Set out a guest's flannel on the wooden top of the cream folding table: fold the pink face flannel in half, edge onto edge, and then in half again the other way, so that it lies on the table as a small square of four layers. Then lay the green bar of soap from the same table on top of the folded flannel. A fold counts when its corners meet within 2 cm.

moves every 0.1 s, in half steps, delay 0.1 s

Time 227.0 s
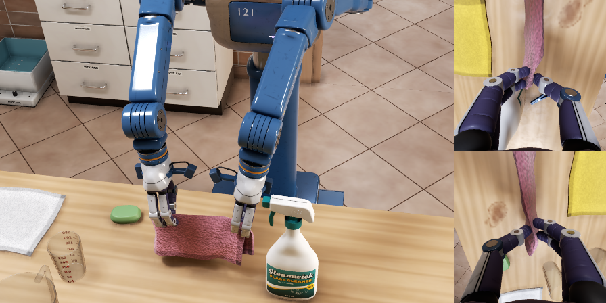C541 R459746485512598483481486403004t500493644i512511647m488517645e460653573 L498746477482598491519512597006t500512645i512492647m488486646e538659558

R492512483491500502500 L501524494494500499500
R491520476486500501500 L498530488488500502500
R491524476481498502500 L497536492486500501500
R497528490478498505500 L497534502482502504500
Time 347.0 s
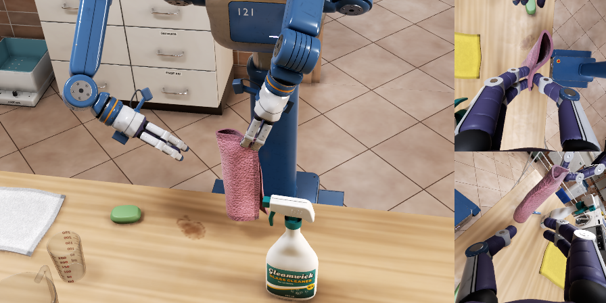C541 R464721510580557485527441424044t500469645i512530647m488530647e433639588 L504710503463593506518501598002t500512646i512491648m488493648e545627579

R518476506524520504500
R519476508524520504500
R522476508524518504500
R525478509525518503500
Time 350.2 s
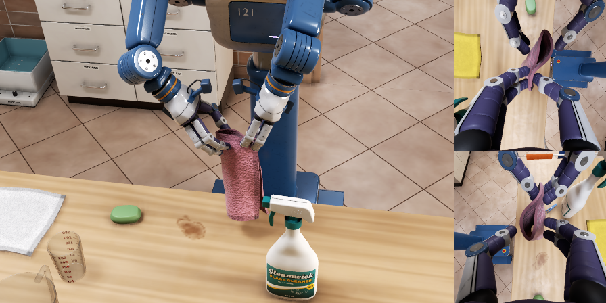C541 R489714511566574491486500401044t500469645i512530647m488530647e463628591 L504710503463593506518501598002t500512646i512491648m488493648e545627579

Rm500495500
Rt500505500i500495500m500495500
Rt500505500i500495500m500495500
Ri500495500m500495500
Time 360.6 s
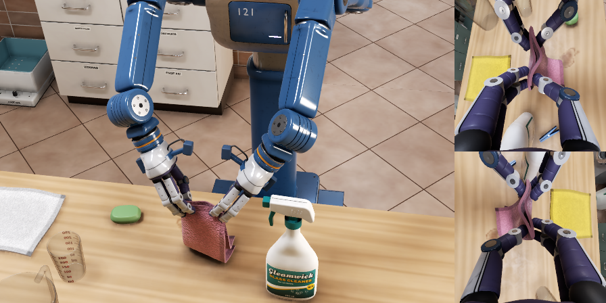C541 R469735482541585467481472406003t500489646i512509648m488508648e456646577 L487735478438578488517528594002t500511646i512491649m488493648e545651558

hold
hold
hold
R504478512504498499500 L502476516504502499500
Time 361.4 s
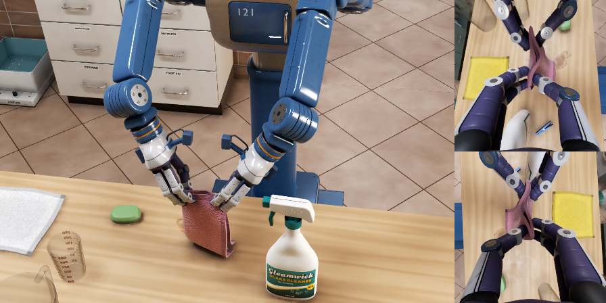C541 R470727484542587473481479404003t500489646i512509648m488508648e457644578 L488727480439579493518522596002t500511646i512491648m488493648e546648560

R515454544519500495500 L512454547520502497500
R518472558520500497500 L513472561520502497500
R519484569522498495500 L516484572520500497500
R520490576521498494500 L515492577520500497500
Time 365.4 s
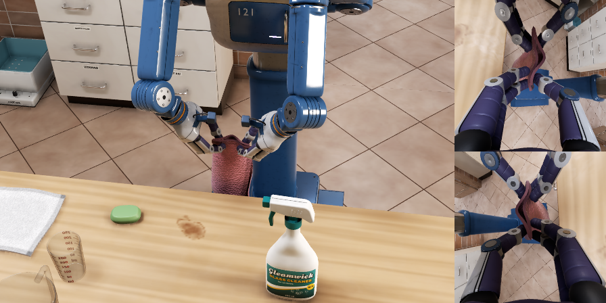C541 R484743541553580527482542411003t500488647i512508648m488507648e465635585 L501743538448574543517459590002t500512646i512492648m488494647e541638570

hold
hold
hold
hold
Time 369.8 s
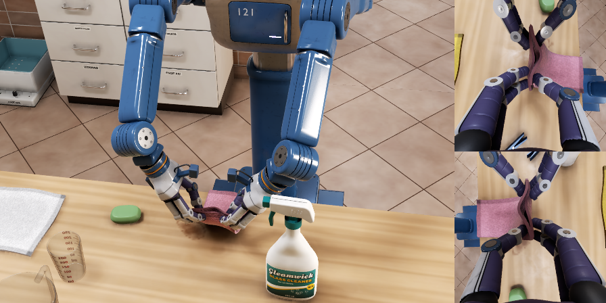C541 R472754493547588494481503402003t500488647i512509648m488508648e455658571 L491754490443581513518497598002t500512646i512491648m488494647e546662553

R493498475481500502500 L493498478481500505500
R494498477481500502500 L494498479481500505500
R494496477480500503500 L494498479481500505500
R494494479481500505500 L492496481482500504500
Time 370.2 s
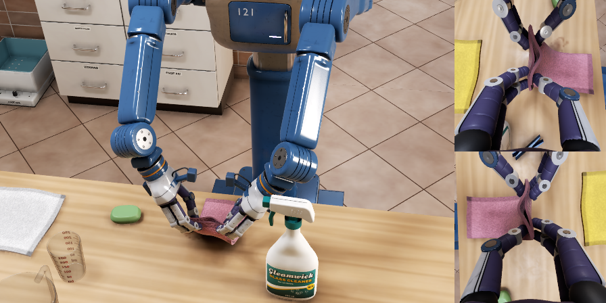C541 R471754487545588482481490402003t500488646i512509648m488508648e455659571 L489755483440580503518510598002t500511646i512491648m488494647e545663553

R494494479481500505500 L494494482481500502500
R494496479480500503500 L494494482480500503500
R494496479481500502500 L494494482481500505500
R494496482483500501500 L493496485484502505500
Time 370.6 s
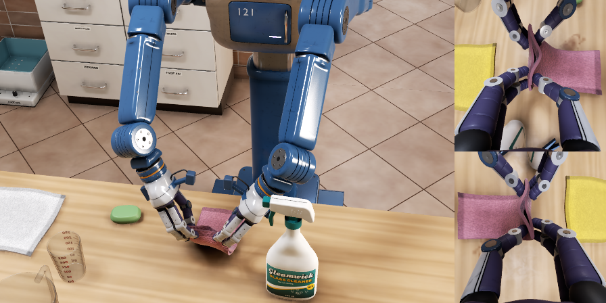C541 R469754481542586471482477404003t500489646i512509648m488508648e455659571 L488754477439579492518523596002t500511646i512491649m488494647e545664553

R494496487486500501500 L496496488485502504500
L499496498
R501496504496500501500
L502496512498500501500
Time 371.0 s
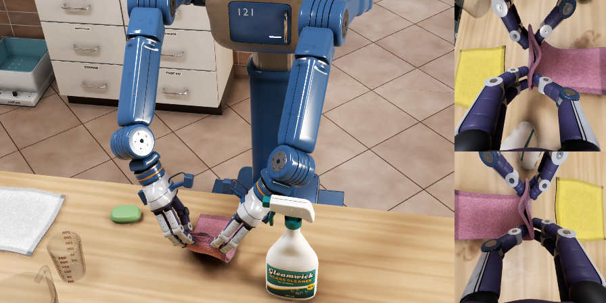C541 R468754477541584465482470406003t500489646i512509648m488508648e454660571 L486754473438577487518531593002t500511646i512490649m488494647e545665552

hold
hold
R509494524499500498500 L504492528497500502500
R514492540496500498500 L506488543
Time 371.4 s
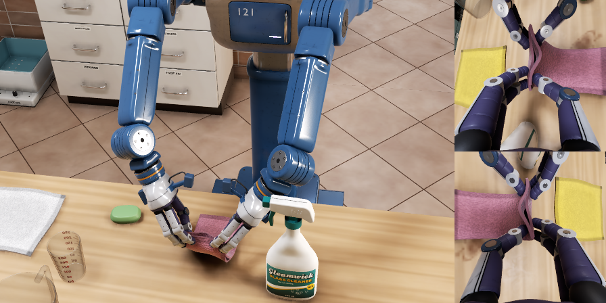C541 R468754477541584464482469407003t500489646i512509648m488508648e454659571 L486754473438577486517532593002t500511646i512490649m488494647e545665552

R517488550493500501500 L508484555494502502500
R518490555491498502500 L509488559491502502500
R518496552488498502500 L510494558488502504500
R517502550486500501500 L509500554485500504500
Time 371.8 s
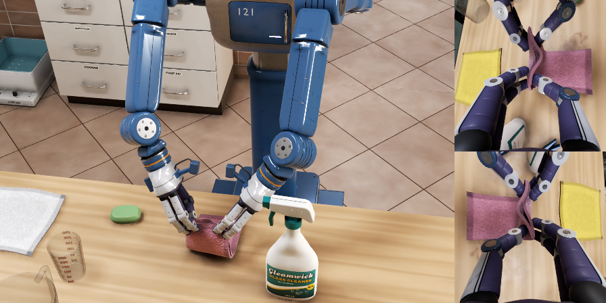C541 R470752486540582460482464408003t500489646i512509648m488508648e457651574 L488752482437576482517537591002t500511646i512491649m488494647e543656557

R514506547484500502500 L509504549485500504500
R515506544484498502500 L507506548485502504500
R512508541484498502500 L508508545485502504500
R513510538484500502500 L507510541484502502500
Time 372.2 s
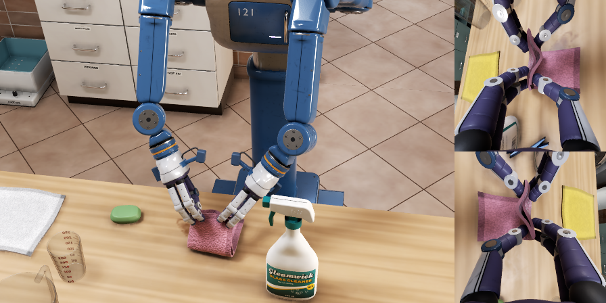C541 R473753493538578451483454413003t500489646i512509648m488508648e460644578 L490753490435571474516547587002t500511646i512491649m488494647e541649561

R513512536486500501500 L506512536485502504500
R510514533484498502500 L507512535485500504500
R511516530484498502500 L506514533485500504500
R508516527484500502500 L505514532484500502500
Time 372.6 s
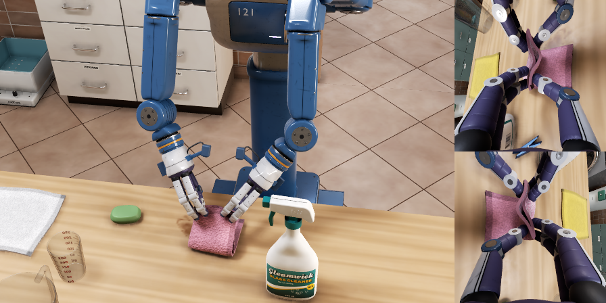C541 R474756499537573443484444419003t500489646i512509648m488508648e463643579 L492756496434567466515556581002t500511646i512490649m488493647e538647564

R508516527484500502500 L505518529484502502500
R507518525482500504500 L505518529482500504500
R509516521484500502500 L506516526485500504500
R508514519487500503500 L505512522487500503500
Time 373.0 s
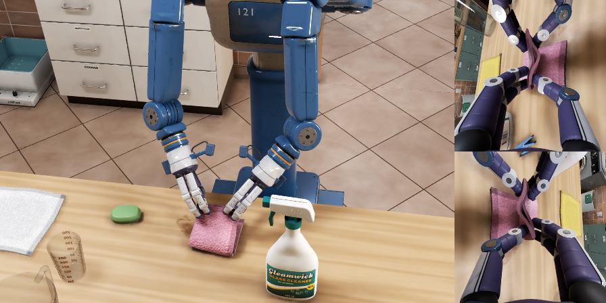C541 R475759503535567435486435426003t500489646i512509648m488508648e465645578 L493759501433561458513566574002t500511646i512490649m488493647e536649564

L502506516
hold
hold
hold
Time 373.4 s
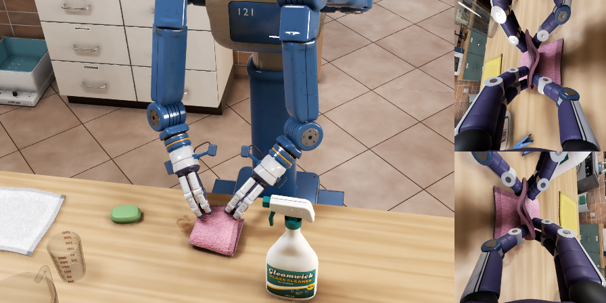C541 R475761504534565432486432428003t500489646i512509648m488508648e467647576 L494761502432559456513569571002t500511646i512490649m488493647e534651564

R504506512496500501500 L502506512497502502500
R506512518493500501500 L502514516494502502500
R509516521490500500500 L503518520491500502500
R508514519490500500500 L503516520491500502500
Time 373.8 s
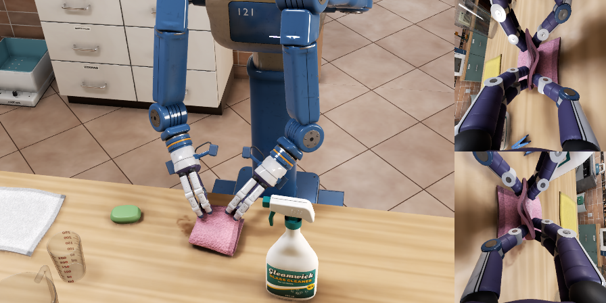C541 R476762506534562430487429431003t500489646i512509648m488508648e467648576 L494763503432557454513571569002t500511646i512490649m488493647e534652563

R506516521491500502500 L503518520491500502500
R506518518491500502500 L502520519491500502500
R506518518491500502500 L502522519491500502500
R505518516493500501500 L502522516493500501500
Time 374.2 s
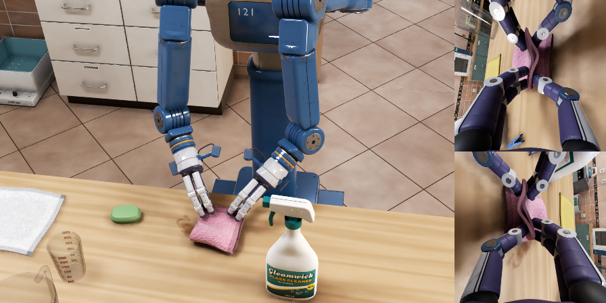C541 R477766509533558426487425436003t500489646i512509648m488508648e468652574 L495767506431553450512575565002t500511646i512490649m488493647e533656562

R504510512 L502514512496500501500
hold
hold
hold
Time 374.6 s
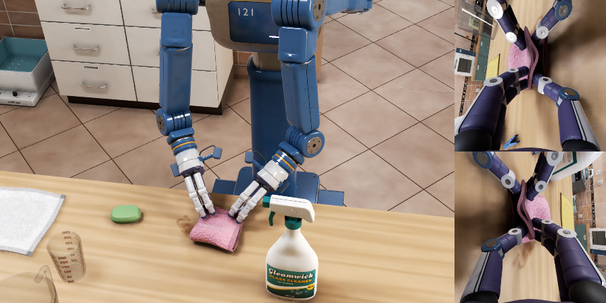C541 R477768510533557424487423437003t500489646i512509648m488509648e469655572 L495770507431551449511577562002t500511646i512490649m488493648e533660560

R501496502t500507498i500493497m500493497 L498496504t500492497i500509496m500506497
R502494499t500501499i500500498m500500498 L497494502t500499498i500502497m500499498
R502492499t500494499i500507498m500507498 L498492501t500506500i500494498m500492499
R502492499t500492499i500509498m500509498 L500492500t500509500i500492498m500489499
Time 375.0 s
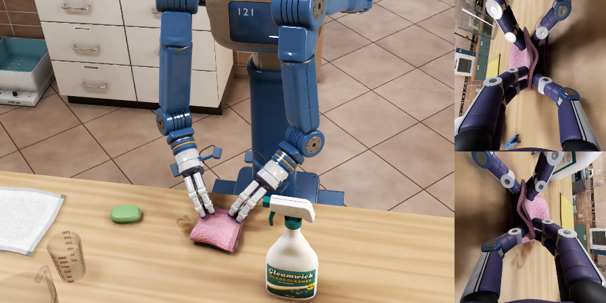C541 R477767510533557424487423437005t500488646i512510648m488510648e468654572 L495769507431551449511577562004t500511645i512489648m488491647e533660560

R499492498t500491500i500509499m500509499 L502492499t500509500i500491499m500489500
R497494500t500495500i500506500m500506500 L500492497t500505500i500494500m500494500
R494496502i500502500m500502500 L504492499i500498500
R490496503 L509494498
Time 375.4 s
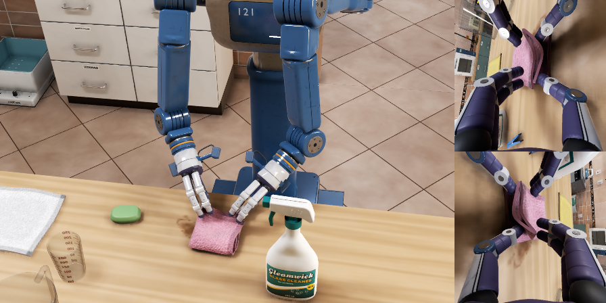C541 R476766509533557424487423437022t500480646i512519646m488519647e467654573 L496768506431551449511577562022t500520645i512481647m488481646e534659560

R487496506 L513496500
R485498507 L516498500
R483500508 L520498502
R481500508 L520498502
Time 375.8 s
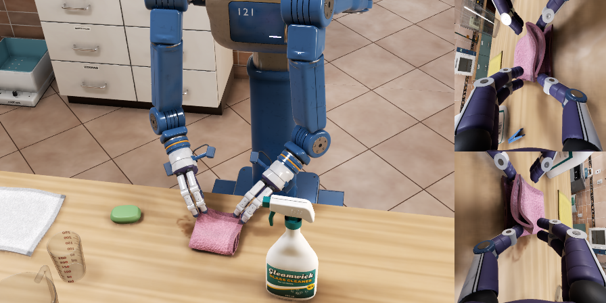C541 R473766509533557424487423437022t500480646i512519646m488519647e463653573 L499768505431551449511577562022t500520645i512481647m488481646e537658559

R479498509 L521498501
R479498509 L521500501
R478498507 L526498500
R475498507 L527498499
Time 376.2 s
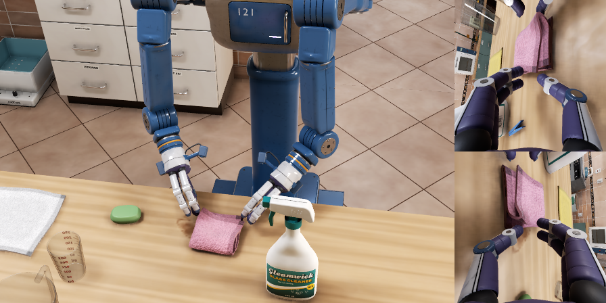C541 R468766510533557424487423437022t500480646i512519646m488519647e456653573 L503768504431551449511577562022t500520645i512481647m488481646e543658556

R481492508506498498500 L523492500508502501500
R485486507515498496500 L516488500516502500500
R488480504522500495500 L514480499523504500500
R488480507525500493500 L516478500528504500500
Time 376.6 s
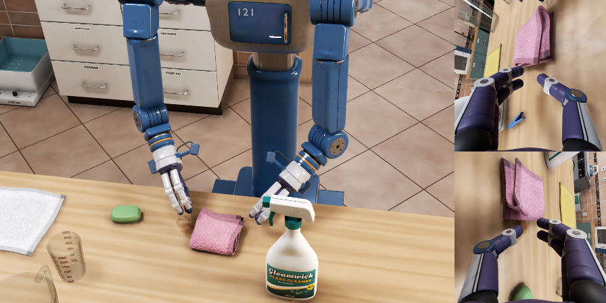C541 R464765511535561429487428432022t500480646i512519646m488519647e449650575 L508766503430555453512573568022t500520645i512481647m488481646e550655554

R486478508525500493500 L520476499528504500500
R485478507526498494500 L520478499528502500500
R485478507528498493500 L517480499530502499500
R483480508528500493500 L517478499531504501500
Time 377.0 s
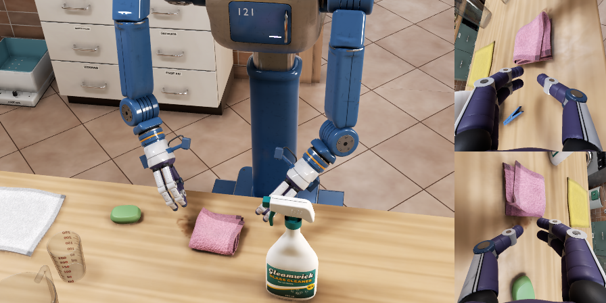C541 R461761512538571441484442420022t500480646i512519646m488519647e444644580 L512762502429563467513558581022t500520646i512481647m488481646e558649555

R483480508528500493500 L520478499531504501500
R485478507528500493500 L521478501528504500500
R485478507526500494500 L520480499528504500500
R485480507526500494500 L518480501530504499500
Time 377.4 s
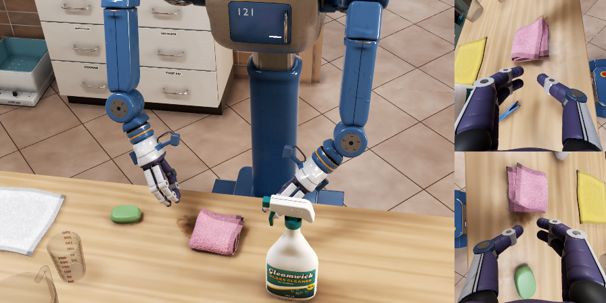C541 R457757512542579455482459411022t500480646i512519646m488519647e440640584 L515758502429568482516540590022t500520645i512481647m488481646e566647555

R485482507528498493500 L520480499530502499500
R485484507526498494500 L517482499528502500500
R488486507522500495500 L516486500523502500500
R491488507515500496500 L512488503517502499500
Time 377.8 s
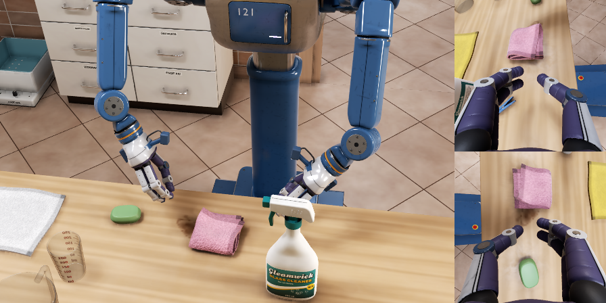C541 R454753513545584471481477405022t500480646i512519646m488519647e438640585 L519755501428570498517520596022t500520645i512481647m488481646e571647555

R495492507509500498500
hold
hold
hold
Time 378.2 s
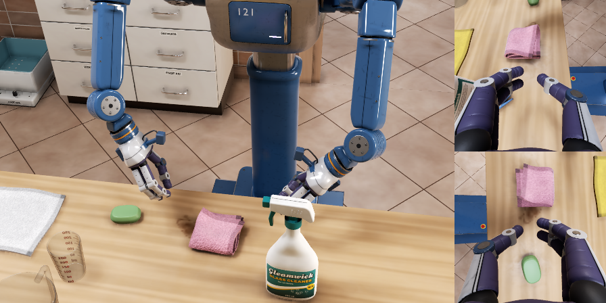C541 R453752513546585476481483403022t500480646i512519646m488519647e437640585 L520754501429570502518515597022t500520645i512481647m488481646e572648554

hold
hold
hold
R502498506
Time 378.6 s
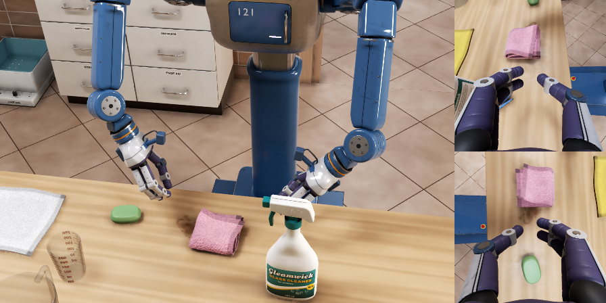C541 R453752513546585476481483403022t500480646i512519646m488519647e437640585 L520754501429570502518515597022t500520645i512481647m488481646e572648554

hold
hold
hold
R513500500496500501500 L485498491496498495500
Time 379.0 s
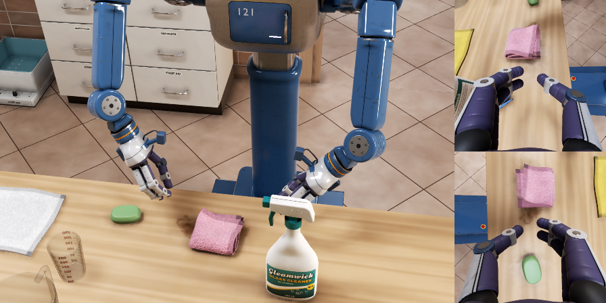C541 R453752513546585476481482403022t500480646i512519646m488519647e437640585 L520754501429570502518515597022t500520645i512481647m488481646e572648554

R523504497493500501500 L467498480490498490500
R533506494491500502500 L449498471484496487500
R535506493490500503500 L442498469483496485500
R539506492488500504500 L440498466482494484500
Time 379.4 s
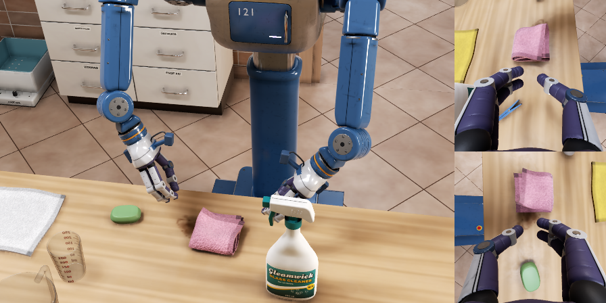C541 R458753512545585472481478404022t500480646i512519646m488519647e441640584 L513754496434575496518521596022t500520645i512481647m488481646e564648555

R542508492488502504500 L440498466482494484500
R542510492488502502500 L438502467482494484500
R542512492488500502500 L437508466483496485500
R543514489488500502500 L438516467484496487500
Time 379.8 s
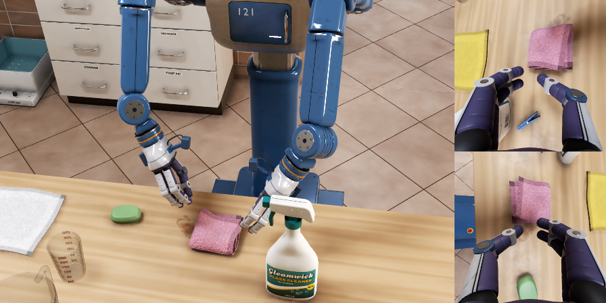C541 R466755509542584465481470406022t500480646i512519646m488519647e450640582 L501755487444581484517530594022t500520645i512481647m488481646e549649558

R543518489488500504500 L441522468486496488500
R535516493490500503500 L456520476488496492500
R526510497494500502500 L470514485491496495500
R515504503 L483506498
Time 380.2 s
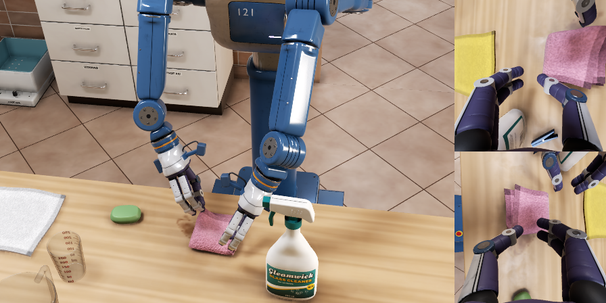C541 R473759506540582459482463409022t500480646i512519646m488519647e459642579 L490759479452584476518536592022t500520645i512481647m488481646e539656558

hold
R503500508499500498500
hold
R503500508
